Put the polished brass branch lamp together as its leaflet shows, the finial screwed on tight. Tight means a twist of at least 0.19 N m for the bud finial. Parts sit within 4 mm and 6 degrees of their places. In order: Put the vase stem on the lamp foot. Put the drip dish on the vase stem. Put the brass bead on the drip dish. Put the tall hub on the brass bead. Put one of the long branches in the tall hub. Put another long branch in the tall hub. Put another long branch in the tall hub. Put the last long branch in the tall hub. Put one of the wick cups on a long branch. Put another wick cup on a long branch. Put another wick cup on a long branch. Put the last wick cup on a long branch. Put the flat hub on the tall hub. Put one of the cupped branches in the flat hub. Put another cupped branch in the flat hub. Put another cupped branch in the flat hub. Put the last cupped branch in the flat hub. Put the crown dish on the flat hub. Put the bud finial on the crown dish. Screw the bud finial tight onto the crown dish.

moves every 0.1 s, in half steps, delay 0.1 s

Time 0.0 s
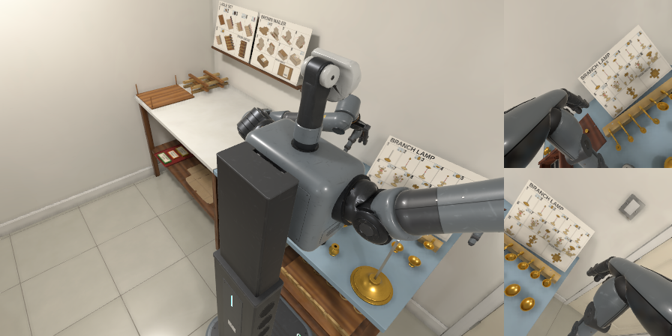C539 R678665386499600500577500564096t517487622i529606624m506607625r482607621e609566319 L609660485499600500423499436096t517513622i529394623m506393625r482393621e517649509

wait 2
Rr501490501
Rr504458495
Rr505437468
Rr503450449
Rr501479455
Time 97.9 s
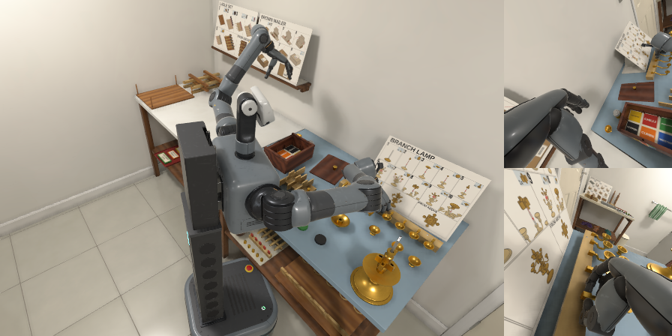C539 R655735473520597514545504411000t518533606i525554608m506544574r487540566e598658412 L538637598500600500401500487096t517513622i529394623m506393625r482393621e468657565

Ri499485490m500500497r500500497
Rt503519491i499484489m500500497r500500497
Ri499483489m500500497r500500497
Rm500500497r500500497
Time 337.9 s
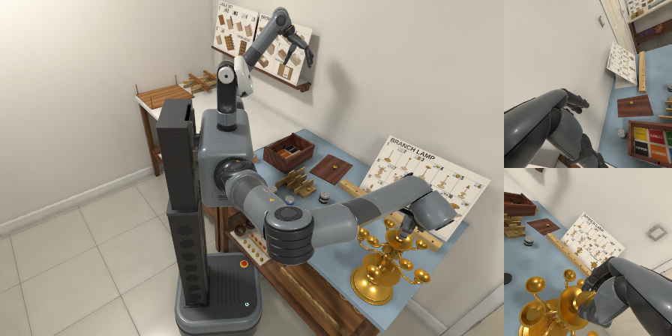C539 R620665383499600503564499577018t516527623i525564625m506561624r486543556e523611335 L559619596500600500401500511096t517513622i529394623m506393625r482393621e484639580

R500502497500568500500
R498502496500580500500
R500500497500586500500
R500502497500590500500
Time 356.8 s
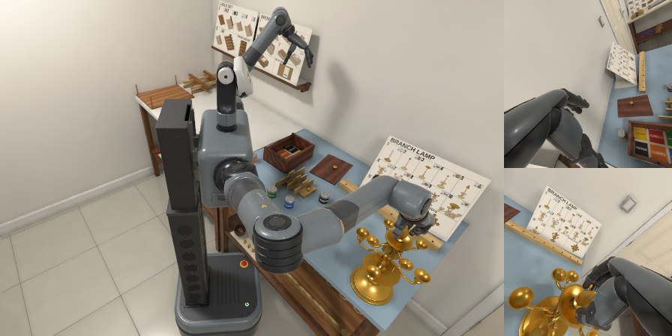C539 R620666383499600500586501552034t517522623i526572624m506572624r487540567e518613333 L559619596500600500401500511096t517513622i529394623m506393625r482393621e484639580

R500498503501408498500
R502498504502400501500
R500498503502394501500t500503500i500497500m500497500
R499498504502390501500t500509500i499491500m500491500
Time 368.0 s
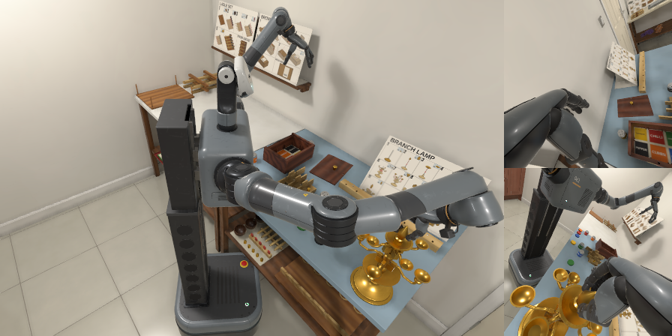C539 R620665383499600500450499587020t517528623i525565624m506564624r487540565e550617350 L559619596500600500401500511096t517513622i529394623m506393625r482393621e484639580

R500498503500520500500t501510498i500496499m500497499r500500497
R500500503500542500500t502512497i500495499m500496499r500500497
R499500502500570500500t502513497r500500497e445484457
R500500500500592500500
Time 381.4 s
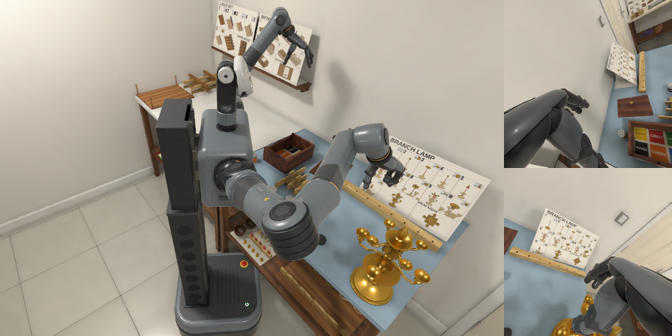C539 R605646415501600501595499530062t517507624i527586625m506586625r487540566e523609336 L559619596500600500401500511096t517513622i529394623m506393625r482393621e484639580

R503472492500494500500t500507500i499493500m500495500
R510450480500488500500i499491500m500495500
R527454450500482500500t500505500i500496500m500495500
R544478418499478502500t500501500m500499500
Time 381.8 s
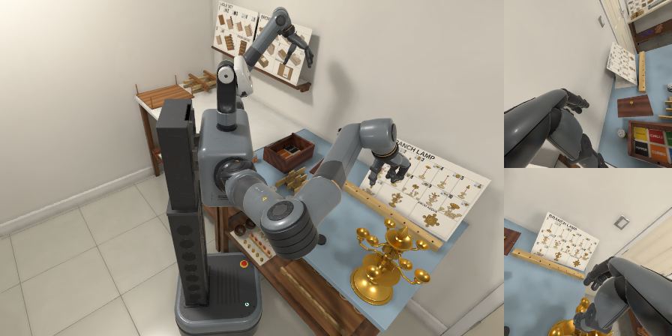C539 R606640413501600501594499534051t517513624i527580625m506582625r487540566e523608336 L559619596500600500401500511096t517513622i529394623m506393625r482393621e484639580

R556504396499474502500t501507499i500497499m500496499r500500499
R560522395500472500500t500501500i500498500m500497500r500500501
R554536402500472500500t500504500i500497500m500497500r500501500
R543546419498476499500t500499500i500500501m500499500r500500501
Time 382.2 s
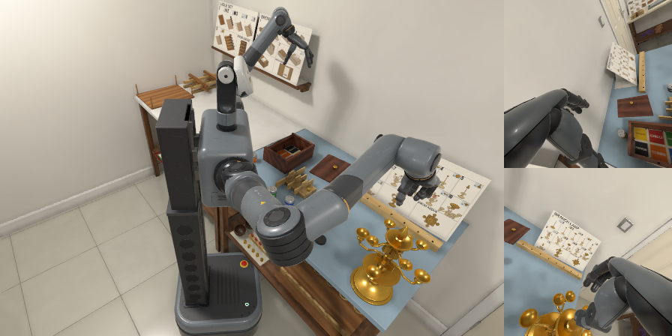C539 R618641390499600501585500553043t517518623i526577625m506577625r487540567e521611335 L559619596500600500401500511096t517513622i529394623m506393625r482393621e484639580

R526554447498482499500t500499500i500500499
R514554473497488500500i500501500
R505534491
R501512498500498500500
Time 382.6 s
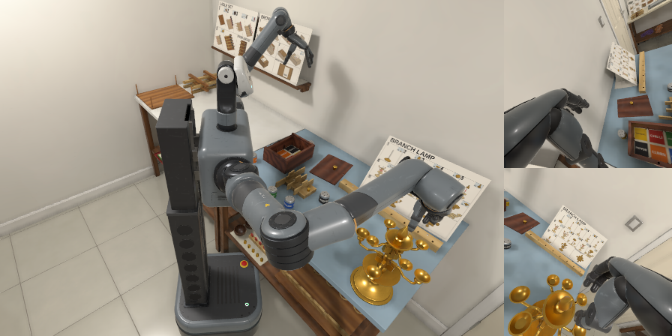C539 R623652380499600500578501563043t517517623i526577625m506577624r487540567e522613334 L559619596500600500401500511096t517513622i529394623m506393625r482393621e484639580

hold
hold
R489512511
R481526524498500499500
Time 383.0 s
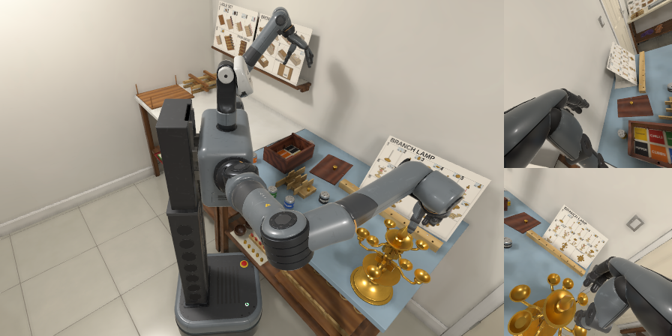C539 R623652380499600500577501563044t517517623i526578625m506577624r487540567e522613334 L559619596500600500401500511096t517513622i529394623m506393625r482393621e484639580

R486532517
R495530506
R499530502
R500532500e499496502
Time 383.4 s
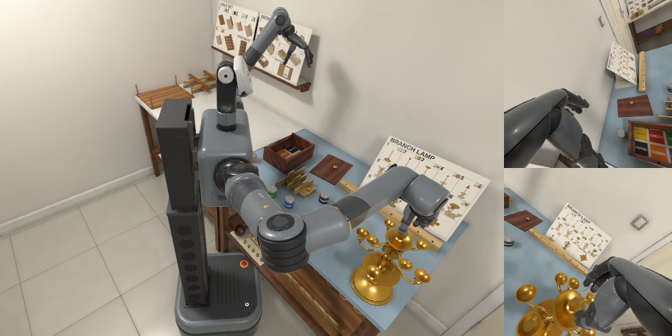C539 R620658384500600499577501563044t517517623i526578625m506577624r487540567e520614333 L559619596500600500401500511096t517513622i529394623m506393625r482393621e484639580

R500532500
R500528500
R498520499
hold
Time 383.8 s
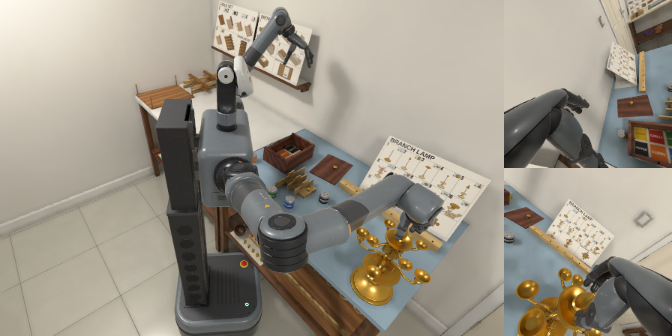C539 R620666384500600499577501564044t517517623i526578625m506577624r487540567e520614333 L559619596500600500401500511096t517513622i529394623m506393625r482393621e484639580

R500500500
Rt500502500i500496499m500497500
Rt500505500i499494499m500495500
hold
Rt500504500i500496500m500495500
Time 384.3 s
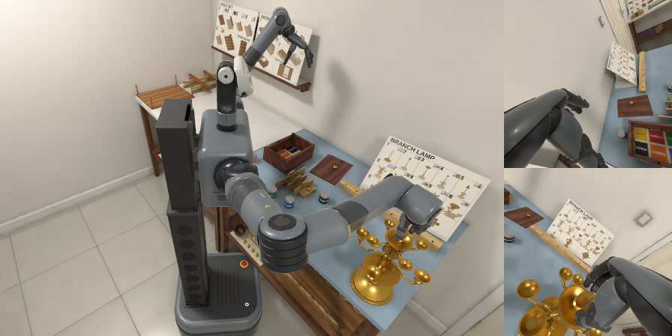C539 R620666384500600499577501563039t517519623i526574624m506574624r487540567e520614333 L559619596500600500401500511096t517513622i529394623m506393625r482393621e484639580

Rt500503500i500497500m500495500
Rt500503500i500497500m500495500
Rt500503500i500497500m500495500
Rt500504500i500497500m500495500
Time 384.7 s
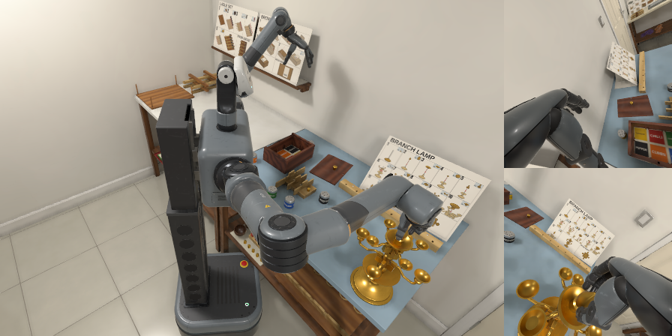C539 R620666384500600499577501563029t517523623i526569624m506568624r487540567e520614333 L559619596500600500401500511096t517513622i529394623m506393625r482393621e484639580

Rt500504500i500497500m500495500
Rt500499500i500497500m500495500
Ri500497500m500495500
Ri500497501m500501500
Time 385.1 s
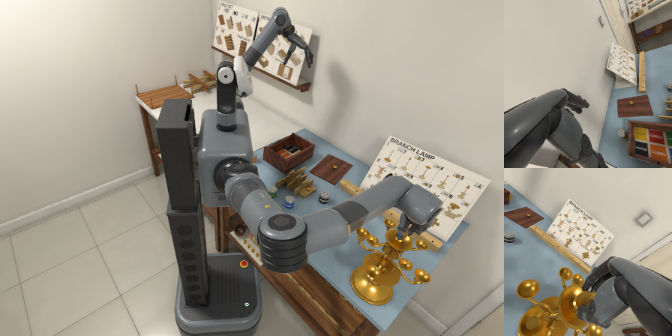C539 R620666384500600499577501563022t517525624i525566624m506562625r487540567e520614333 L559619596500600500401500511096t517513622i529394623m506393625r482393621e484639580

Ri500497500m500501499
Ri500495500
Rt500504499i500498499m500498499r500500499
Rt501509499i500496499m500495499r500500498
Rt501510498i500495498r500500497
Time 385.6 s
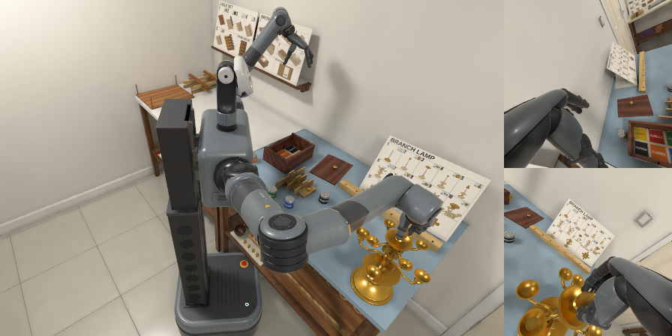C539 R620666384500600500577501564022t517524623i525563625m506562624r487540567e520614333 L559619596500600500401500511096t517513622i529394623m506393625r482393621e484639580

Rt501510498i500494498m500495498r500500497
Rt501511498r500500497
Rt501510498m500495498r500500497
Rr500500497
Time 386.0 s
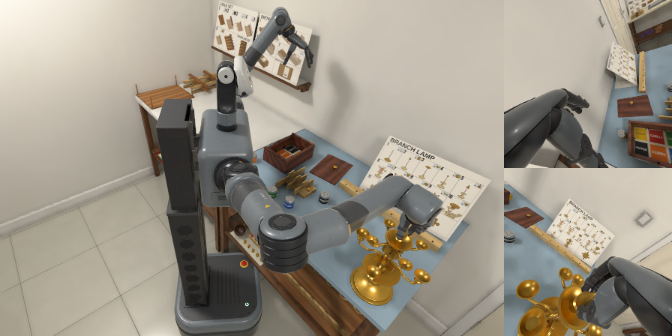C539 R620666384500600499577501564020t517526623i525563624m506561624r487540563e520614333 L559619596500600500401500511096t517513622i529394623m506393625r482393621e484639580

Rt501513497i499493498m500494498r500500497
R500500500500504500500t502520494i499489497m500490496r500500497
R500500500500510500500t502523493i499488496m500489495r500501498
R498500499500516500500t503524493i499487496m500489495r500501498
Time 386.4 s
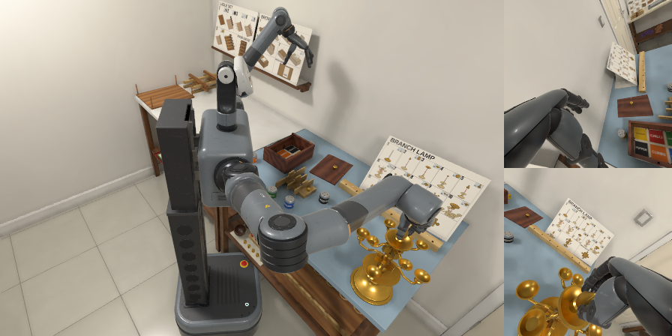C539 R620666384500600499579501562018t516526623i525562624m506560624r487540559e520614333 L559619596500600500401500511096t517513622i529394623m506393625r482393621e484639580

R500500497500520500500
R501500498500526500500r500501499
R500500500500530500500t505526491i499486495m500487494
R500500500500532500500t506530489i499484494m500486493r500501499
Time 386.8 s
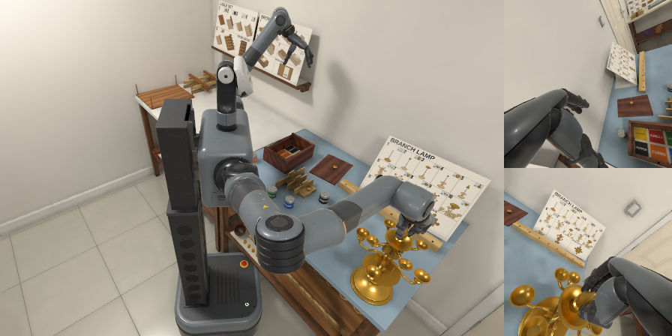C539 R620666384499600500588501548018t514527623i525562625m506560624r487542557e519615333 L559619596500600500401500511096t517513622i529394623m506393625r482393621e484639580

R501500498500532500500t508532487i499483493m500484492r500501499
R501500498500532500500i499484494
R501500498500532500500t511532487
R500500497500524500500
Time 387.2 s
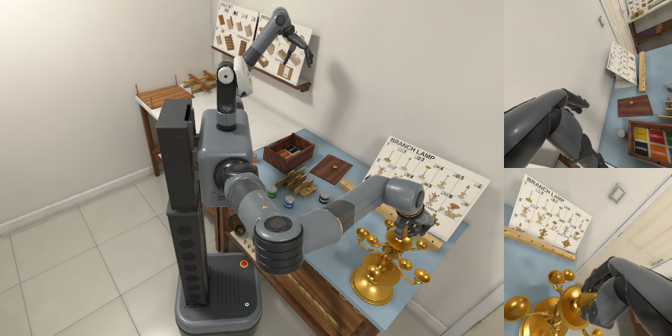C539 R620666384499600500596501527017t511527623i525561624m506560624r486543556e518615332 L559619597500600500401500511096t517513622i529394623m506393625r482393621e484639580

R500500497500516500500t513532487
R501500498500514500500
R500500500500496500500
Rt514533487
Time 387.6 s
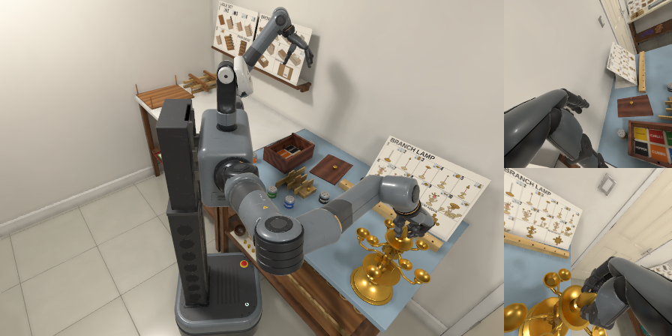C539 R620666384499600500599500516017t511527623i525561624m506560624r486543556e518615332 L559619596500600500401500511096t517513622i529394623m506393625r482393621e484639580

hold
R500500500
hold
Rt507517496i499492498m500492497
Rt499500500i500499500m500499500
Rt500499500i500501500m500501500
